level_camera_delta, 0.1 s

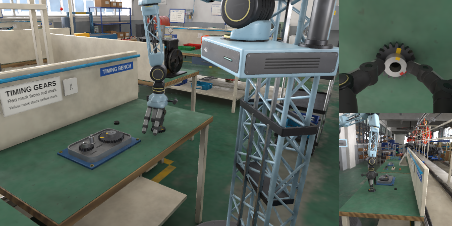R -49 561 1322, 0 100 0, -36 0 -93, 33, tips 0 -29 175, 30 109 169, 0 27 177, -30 107 170. Camera 1416, 1 35 94, 100 -2 0

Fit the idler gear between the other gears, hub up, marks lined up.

R500500500500500500485t500520493i500492505m500468487r500497502
